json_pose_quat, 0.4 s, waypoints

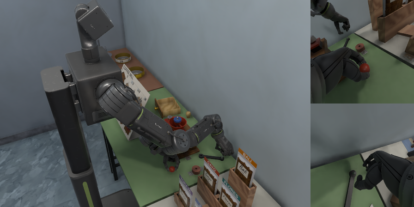R 579 -233 51, -7 13 -99, 49 -86 -14, 17, tips 14 18 90, 14 61 92, 6 36 62, -8 34 56, -18 33 50. L 304 -190 34, -9 -36 -93, -97 23 0, 23, tips 13 -21 104, 20 -56 105, 5 -57 106, -8 -35 49, -18 -34 44. Base. Camera -107 -988 1058, 32 75 -57, 91 -42 -5
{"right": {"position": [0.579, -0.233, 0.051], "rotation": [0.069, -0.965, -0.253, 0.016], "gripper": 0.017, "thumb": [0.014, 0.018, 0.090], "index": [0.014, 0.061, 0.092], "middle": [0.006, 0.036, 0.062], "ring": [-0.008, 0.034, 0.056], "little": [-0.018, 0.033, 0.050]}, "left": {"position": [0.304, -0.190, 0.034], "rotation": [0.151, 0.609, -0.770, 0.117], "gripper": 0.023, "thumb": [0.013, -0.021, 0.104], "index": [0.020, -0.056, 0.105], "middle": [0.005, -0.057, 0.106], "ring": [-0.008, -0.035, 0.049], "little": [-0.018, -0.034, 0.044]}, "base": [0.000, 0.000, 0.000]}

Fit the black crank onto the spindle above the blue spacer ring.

{"right": {"rotation": [0.068, -0.965, -0.253, 0.016], "gripper": 0.018, "thumb": [0.013, 0.018, 0.090], "index": [0.013, 0.061, 0.092], "middle": [0.006, 0.037, 0.061]}, "left": {"position": [0.320, -0.140, 0.122], "rotation": [0.151, 0.608, -0.771, 0.117], "gripper": 0.008, "thumb": [0.014, -0.033, 0.102], "index": [0.019, -0.052, 0.104], "middle": [0.005, -0.051, 0.104], "ring": [-0.008, -0.036, 0.048], "little": [-0.018, -0.035, 0.043]}}
